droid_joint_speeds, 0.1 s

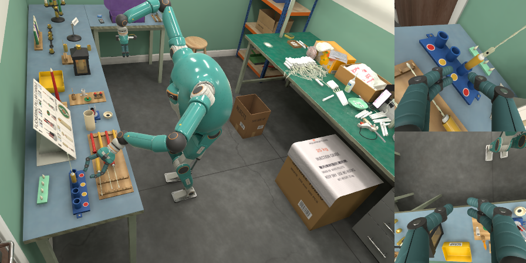R joints 21 131 -4 113 -58 81 116, 359 -429 285, -8 -12 -99, 6 99 -12, 26, tips 0 -22 145, 12 21 146, -12 21 146. L joints 74 70 -74 98 17 -63 -137, 659 373 94, 77 33 -55, 61 -63 48, 27, tips 0 23 145, 12 -21 147, -12 -22 147. Torso joints 435. Base. Camera 605 1335 1260, -33 -66 -67, -94 32 14

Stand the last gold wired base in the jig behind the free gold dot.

[0.01, 0.00, 0.00, 0.00, 0.00, 0.00, 0.00, 0.79, 0.000, 0.000, 0.000, 0.000, 0.000, 0.000, 0.000, 0.000, 0.000, 0.19, -0.07, 0.16, -0.15, 0.91, -0.21, -0.15, 0.78, 0.000, 0.000, 0.000, 0.000, 0.000, 0.000, 0.000, 0.000, 0.000, 0.000, 0.000, 0.000, 0.00]
